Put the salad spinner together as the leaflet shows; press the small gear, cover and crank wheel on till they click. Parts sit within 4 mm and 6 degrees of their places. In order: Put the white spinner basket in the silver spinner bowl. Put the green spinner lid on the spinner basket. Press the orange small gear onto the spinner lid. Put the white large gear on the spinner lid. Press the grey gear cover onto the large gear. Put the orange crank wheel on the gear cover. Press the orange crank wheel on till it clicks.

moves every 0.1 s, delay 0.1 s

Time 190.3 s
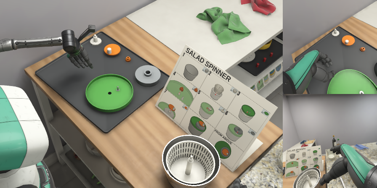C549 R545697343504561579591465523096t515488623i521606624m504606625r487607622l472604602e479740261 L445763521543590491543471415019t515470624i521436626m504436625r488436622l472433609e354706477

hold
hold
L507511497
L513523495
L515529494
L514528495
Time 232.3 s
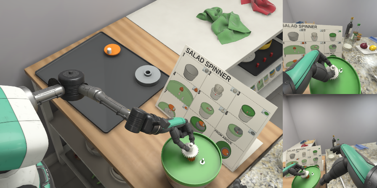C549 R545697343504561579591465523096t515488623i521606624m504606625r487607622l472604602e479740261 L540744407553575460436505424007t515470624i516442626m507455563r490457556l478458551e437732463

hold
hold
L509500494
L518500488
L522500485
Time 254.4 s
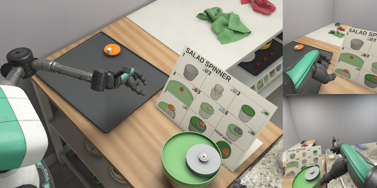C549 R545697343504561579591465523096t515488623i521606624m504606625r487607622l472604602e478740261 L501748476566575493486503401022t515479625i515427626m506457574r490460566l479461559e387725485

L470504545500490501500
L471504545500490501500
L471504545500490501500
L471505545500490501500
L471505545500490501500
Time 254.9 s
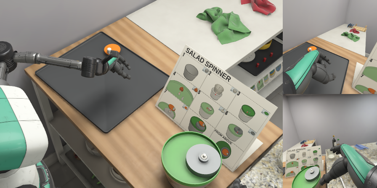C549 R545697343504561579591465523096t515488623i521606624m504606625r487607622l472604602e479740261 L486751499565576504503503400022t515479625i515427626m506457574r490460566l479461559e371718484

L471505545500490501500
L471504545500491500500
L471504545500491500500
L470504545500490501500
L471504544500490501500
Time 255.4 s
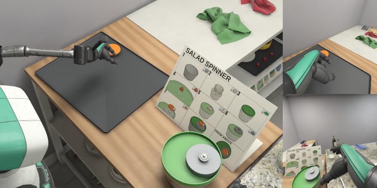C549 R545697343504561579591465523096t515488623i521606624m504606625r487607622l472604602e479740261 L471754523562577514519502402022t515479625i515427626m506457574r490460566l479461559e361711481

L472506544500491501500
L473508545501492501500
L476514543501491501500
L481520539500489501500
L492525527500489501500
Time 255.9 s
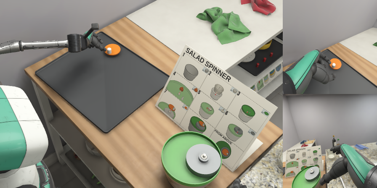C549 R545697343504561579591465523096t515488623i521606624m504606625r487607622l472604602e479740261 L457758547558578524535503406022t515479625i515427626m506457574r490460566l479461559e359709480

L501525515501491501500
L504517505501494500500
L502507501
hold
hold
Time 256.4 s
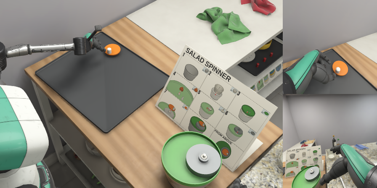C549 R545697343504561579591465523096t515488623i521606624m504606625r487607622l472604602e479740261 L456768555554578531546503411022t515479625i515427626m506457574r490460566l479461559e365715482

hold
hold
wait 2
L507509504
L513519509
L515523510
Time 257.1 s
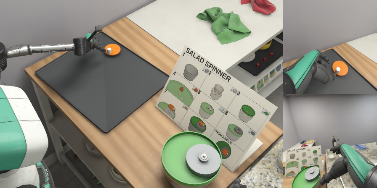C549 R545697343504561579591465523096t515488623i521606624m504606625r487607622l472604602e479740261 L456769556554578532546504412022t515479625i515427626m506457574r490460566l479461559e366717482

L513518509e518511503
L510513506
L507509504500500500500
L503507501
hold
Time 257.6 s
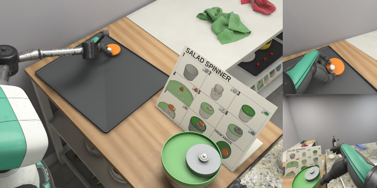C549 R545697343504561579591465523096t515488623i521606624m504606625r487607622l472604602e478740261 L463778560554578531546503411022t515479625i515427626m506457574r490460566l479461559e374723484

hold
hold
hold
Lt500493500i500508500
hold
Lt500493499i500508499
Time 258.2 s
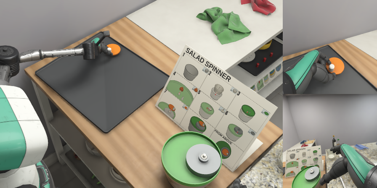C549 R545697343504561579591465523096t515488623i521606624m504606625r487607622l472604602e478740261 L463779560554578531546503411017t515475625i515431626m506457574r490460566l479461559e375723484

Lt500494499i501508499
Lt500496500i501507500
Lt500497500i500503500
Lt501494498i501506497m500500499r500500499
Lt501486495i502514494m500500497r500500497l500500498
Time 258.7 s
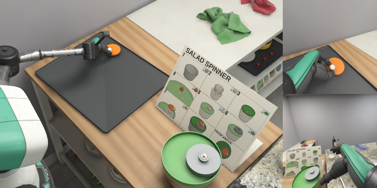C549 R545697343504561579591465523096t515488623i521606624m504606625r487607622l472604602e478740261 L463778560554578531546503411008t515470625i515438626m506457574r490460566l479461559e375723484

Lt502480493i503520492l501500497
Lm500500497r500500497
Lt502480493m500500497r500500497l501499497
Lm500500497r500500497
Lm500500497r500500497l500500498
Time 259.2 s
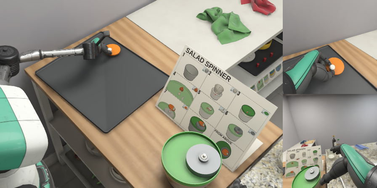C549 R545697343504561579591465523096t515488623i521606624m504606625r487607622l472604602e478740261 L463779560554578531546503411006t515469624i516440625m506456570r490460561l479460555e375723484

Lm500500497r500500497l500500498
hold
L500494500m500500497r500499498l500499498
L500485500
L502475495500501500500m500500497r499499498
L505470487500503500500
